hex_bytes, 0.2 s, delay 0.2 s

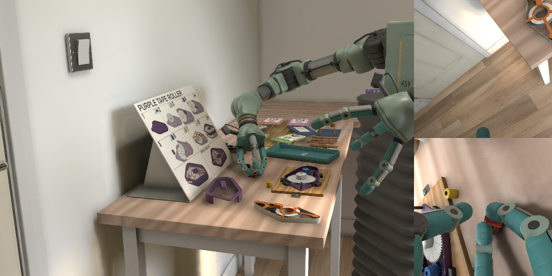R 126 412 1332, 5 65 -75, -3 76 65, 15, tips 0 -21 147, 13 5 150, -10 7 149. L 254 238 858, -70 64 32, 47 8 88, 142, tips 0 82 147, 71 -41 147, -71 -41 147. Base. Camera 441, -1 23 97, 100 4 0

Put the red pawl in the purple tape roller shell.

7FA82C7DF800800800FFC8008008008008008008008008007FD7FD7FE800800800000800800800800800800800800800800800800
